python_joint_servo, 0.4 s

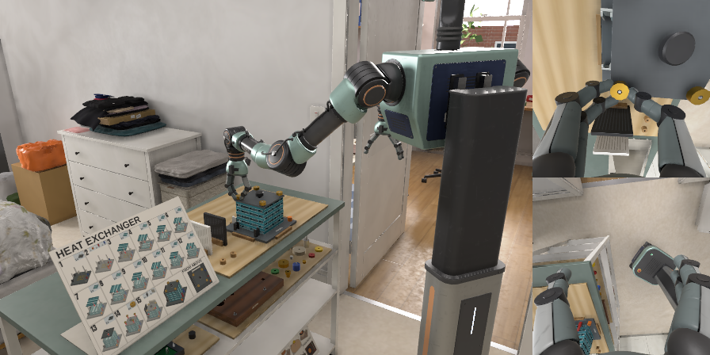R joints 36 -9 77 -9 -113 148, 583 -168 227, -1 0 -100, -83 -56 1, 126, tips 0 -80 143, 12 78 144, -12 79 144. L joints 27 33 67 29 -96 25, 526 498 154, 0 0 -100, -79 -62 0, 13, tips 0 15 144, 12 -18 146, -12 -11 145. Torso joints 917. Base. Camera -940 846 759, 90 -28 -33, -31 -95 -3
right.servo_j([0.626, -0.165, 1.340, -0.149, -1.973, 2.588])
right.gripper.move(0.126)
right.move_thumb(0.000, -0.080, 0.143)
right.move_index(0.012, 0.078, 0.144)
right.move_middle(-0.012, 0.079, 0.144)
left.servo_j([0.463, 0.579, 1.166, 0.512, -1.682, 0.444])
left.gripper.move(0.013)
left.move_thumb(0.000, 0.015, 0.144)
left.move_index(0.012, -0.018, 0.146)
left.move_middle(-0.012, -0.011, 0.145)
torso.move(0.917)
base.move(0.000, 0.000, 0.000)

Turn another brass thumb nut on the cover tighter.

right.servo_j([0.625, -0.166, 1.341, -0.150, -1.973, 2.588])
right.move_thumb(0.000, -0.079, 0.143)
right.move_index(0.012, 0.079, 0.144)
left.servo_j([0.463, 0.579, 1.165, 0.512, -1.681, 0.442])
left.gripper.move(0.016)
left.move_thumb(0.000, 0.018, 0.144)
left.move_index(0.012, -0.020, 0.146)
left.move_middle(-0.012, -0.013, 0.145)
